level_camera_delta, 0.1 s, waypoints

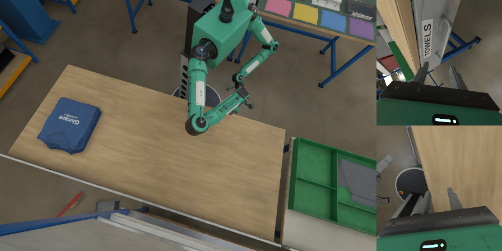R 393 1183 599, 0 100 0, -28 0 -96, 40. L 544 1345 748, 31 58 -76, 19 74 64, 51. Base. Camera 2123, 7 93 37, 100 -8 0

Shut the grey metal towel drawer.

done
